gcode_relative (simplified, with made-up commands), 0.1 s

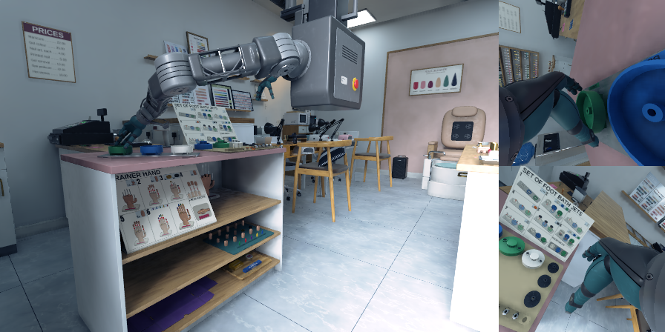R 542 -334 1101, 0 0 -100, 100 0 0, 96, tips 15 -12 123, 21 106 124, 4 106 125, -13 107 122. L 663 486 845, 11 62 -77, -98 18 0, 96, tips 15 12 123, 24 -106 124, 6 -106 125, -10 -40 66. Base. Camera -437 950 916, 65 -75 -15, -76 -65 0

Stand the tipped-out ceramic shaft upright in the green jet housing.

T2 G91 G1 X0.4 Y1.2 Z7.7
